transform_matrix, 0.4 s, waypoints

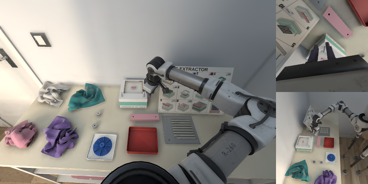R 744 -53 160, 21 2 -98, -80 58 -16, 25. Base. Head 2 46. Camera 251 3 677, 70 3 -72, 4 -100 0
matrix: -0.560 -0.801 0.210 0.744 -0.817 0.576 0.018 -0.053 -0.135 -0.162 -0.978 0.160; gripper: 0.025
base: 0.000 0.000 0.000
head: 0.037 0.798

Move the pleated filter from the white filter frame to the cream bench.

matrix: -0.118 -0.992 0.046 0.833 -0.993 0.119 0.008 0.022 -0.013 -0.045 -0.999 0.152
head: 0.036 0.797
